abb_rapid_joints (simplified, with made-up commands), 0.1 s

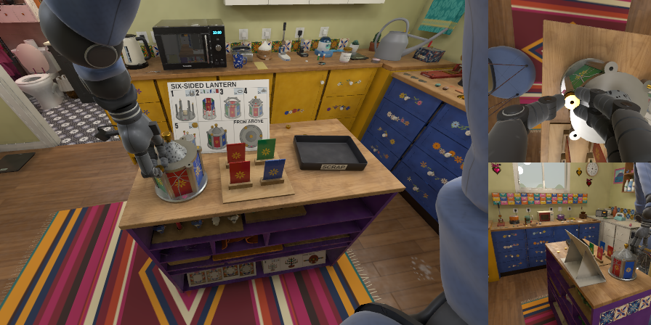R joints 151 -8 -131 117 -26 32 -149, 569 158 168, 10 -4 -99, 99 1 10, 13, tips 0 -18 176, 15 17 177, -15 17 178. Torso joints 573. Camera 136 -16 555, 72 -13 -68, -18 -98 0
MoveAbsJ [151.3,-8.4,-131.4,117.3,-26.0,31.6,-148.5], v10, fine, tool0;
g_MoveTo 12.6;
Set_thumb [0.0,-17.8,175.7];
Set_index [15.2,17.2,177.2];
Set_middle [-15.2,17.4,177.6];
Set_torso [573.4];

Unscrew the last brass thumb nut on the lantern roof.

MoveAbsJ [149.3,-6.5,-128.7,117.3,-30.7,30.9,-142.3], v150, fine, tool0;
g_MoveTo 15.7;
Set_thumb [0.0,-19.8,175.7];
Set_index [15.2,19.2,177.2];
Set_middle [-15.2,19.4,177.6];
Set_torso [574.6];
